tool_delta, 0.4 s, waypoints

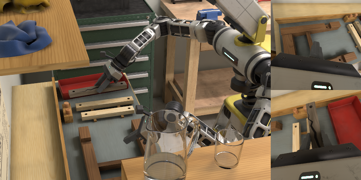R -163 945 1561, -65 73 -21, -30 0 95, 35. L -26 906 1139, -73 67 15, 20 0 98, 0. Base. Camera 1910, 0 52 85, 100 0 0

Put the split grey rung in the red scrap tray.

R488639507502500497466 L500500500 B500500500
